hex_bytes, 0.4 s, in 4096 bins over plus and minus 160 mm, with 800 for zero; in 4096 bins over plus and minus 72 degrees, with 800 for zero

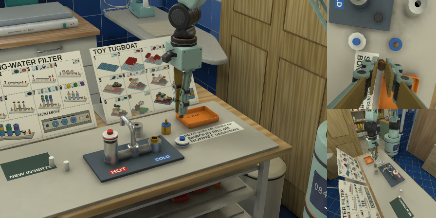R 70 764 1556, -1 100 -1, -48 1 88, 15. Camera 886, 0 44 90, 100 -1 0

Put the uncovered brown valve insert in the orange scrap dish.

3E9A048BA800800800FF5
